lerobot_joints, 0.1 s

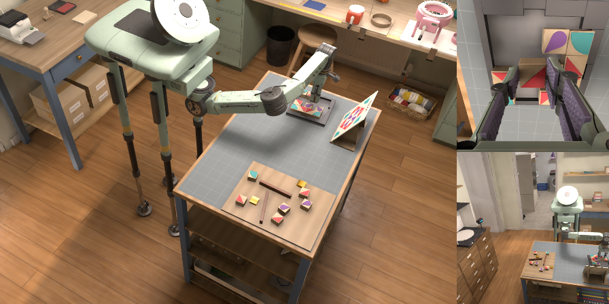R joints 1 112 -86 82 -68 97 76, 631 380 83, -2 -1 -100, 12 -99 0, 35. Torso joints 580. Base. Camera 1055 -1203 1455, -32 57 -75, 86 51 2
{"j1.pos": 0.6, "j2.pos": 111.8, "j3.pos": -86.1, "j4.pos": 81.7, "j5.pos": -68.0, "j6.pos": 97.1, "j7.pos": 76.2, "grip.pos": 30, "t1.pos": 580.2, "forward.pos": 0.0, "left.pos": 0.0, "turn_left.pos": 0.0}

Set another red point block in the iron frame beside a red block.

{"j1.pos": -6.2, "j2.pos": 111.4, "j3.pos": -88.3, "j4.pos": 74.2, "j5.pos": -69.2, "j6.pos": 97.2, "j7.pos": 75.7, "grip.pos": 26, "t1.pos": 580.2, "forward.pos": 0.0, "left.pos": 0.0, "turn_left.pos": 0.0}
